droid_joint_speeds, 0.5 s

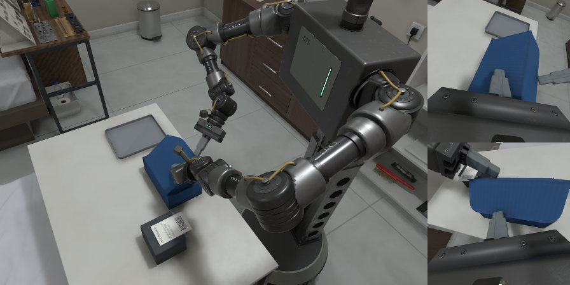R joints 61 36 -121 121 28 -52 -117, 463 -84 128, 64 49 -59, 60 -80 0, 0. L joints 79 21 -119 94 -6 -12 -97, 562 -19 148, 31 -70 -64, -92 -39 -1, 0. Torso joints 875. Base. Camera 680 673 1014, -24 -65 -72, -95 30 5

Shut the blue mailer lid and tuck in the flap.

[0.01, -0.09, 0.04, -0.28, -0.19, 0.16, 0.23, 1.00, 0.00, 0.00, 0.00, 0.00, 0.00, -0.01, 0.00, 1.00, 0.000, 0.000, 0.000, 0.000]
